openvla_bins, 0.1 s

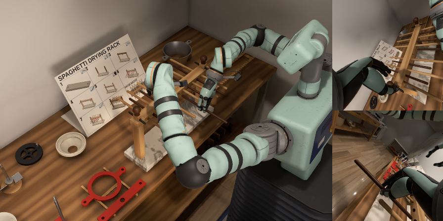R 150 -11 1406, -5 76 65, -63 48 -61, 5, tips 13 33 105, 19 51 107, 4 50 106. L -39 -46 1247, 0 69 72, 33 68 -65, 35, tips 12 -16 105, 18 -63 105, 4 -63 105. Base. Camera 1250, 1 -70 -72

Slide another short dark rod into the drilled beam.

127 128 128 127 127 127 0 128 128 128 128 128 128 128 128 128 128 128 128 128 128 128 109 128 128 128 128 128 128 128 128 128 128 128 128
